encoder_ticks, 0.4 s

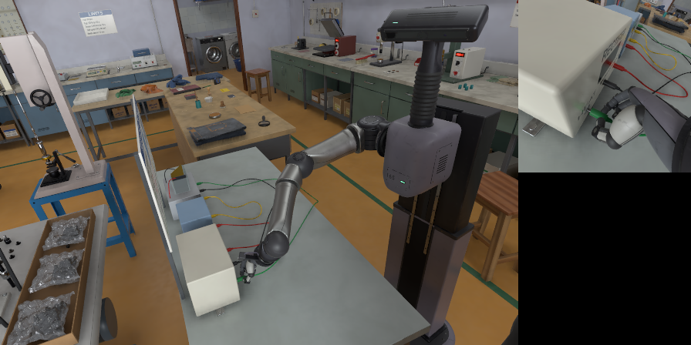R joints 81 16 75 60 55 84 -12, 639 -118 854, 52 7 -85, -20 -96 -20, 2, tips 14 27 90, 16 46 92, 6 37 53, -8 36 47. Torso joints 791. Base. Camera 872 524 1606, -40 -77 -49, -86 51 -10
2968,2227,2905,2731,2677,3003,1913,2,14,27,90,16,46,92,6,37,53,-8,36,47,791,0,0,2048

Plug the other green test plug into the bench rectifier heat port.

2964,2200,2908,2670,2682,2986,1883,0,18,50,76,21,25,75,6,38,52,-8,35,48,791,0,0,2048
